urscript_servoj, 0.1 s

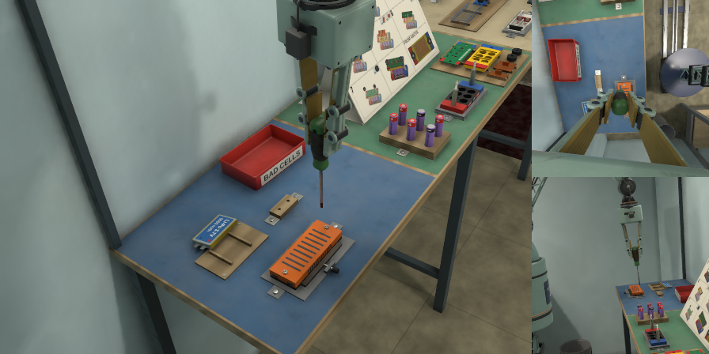R joints 1 27 129 -4 21 104, 612 -23 236, 5 -2 -100, -98 21 -6, 32. Torso joints 220. Base. Camera 186 601 771, 52 -58 -63, -78 -61 -8
servoj([0.0262, 0.4712, 2.2584, -0.0661, 0.3600, 1.8182])
rq_move(209)
set_torso([0.220])
set_base([0.000, 0.000, 0.0000])

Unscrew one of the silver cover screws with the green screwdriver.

servoj([0.0374, 0.4933, 2.2390, -0.0082, 0.4041, 1.8512])
rq_move(255)
set_base([0.000, 0.000, 0.0001])
